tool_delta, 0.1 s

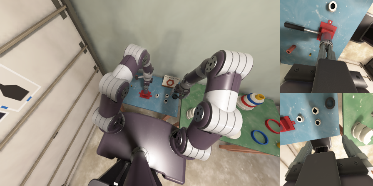R 305 684 337, 0 100 0, 96 0 -27, 94. L 60 737 460, 0 100 -1, -13 -1 -99, 9. Base. Head 16 62. Camera 1592, 0 88 47, 100 0 0

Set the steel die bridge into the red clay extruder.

L500500504500500500491 B500500500 E499499
